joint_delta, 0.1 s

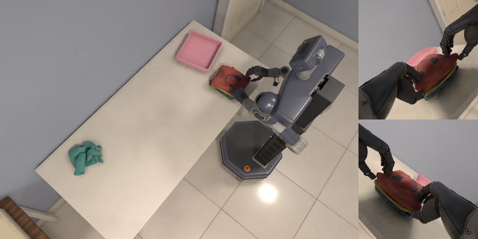R joints 16 -53 -2 134 57 -42 -64, 296 -117 95, 37 26 -89, 85 28 44, 26, tips 15 26 124, 21 67 126, 4 68 125, -12 68 122, -28 70 109. L joints 9 -56 -25 132 18 -21 -35, 289 40 97, 38 -26 -89, -86 26 -44, 26, tips 15 -26 124, 21 -68 125, 4 -67 125, -13 -68 122, -28 -70 109. Torso joints 577. Base. Camera 8 1024 1747, 25 -32 -91, -76 -65 2

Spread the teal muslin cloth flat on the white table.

R503500500491509503487501t500499500i500500500m500500500r500500500l500499501 L494503506491507508500499t500500500i500499500m500500500r500501500l500500500 T518 B500500500
